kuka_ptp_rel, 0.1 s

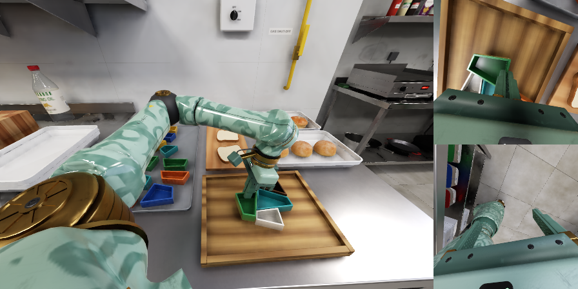R joints 170 72 -129 128 -104 125 -172, 348 -329 1087, 0 0 -100, -1 -100 0, 110. L joints 109 51 -96 117 141 -120 74, 418 236 934, -18 10 -98, 54 84 -1, 3. Torso joints 249. Base. Head 50 34. Camera 161 68 1303, 53 64 -56, 77 -64 0

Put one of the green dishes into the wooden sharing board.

L: PTP_REL {A1 -0.50, A2 -0.18, A3 0.01, A4 -0.08, A5 -0.59, A6 0.32, A7 -0.08}
L: GRIP(0.1)
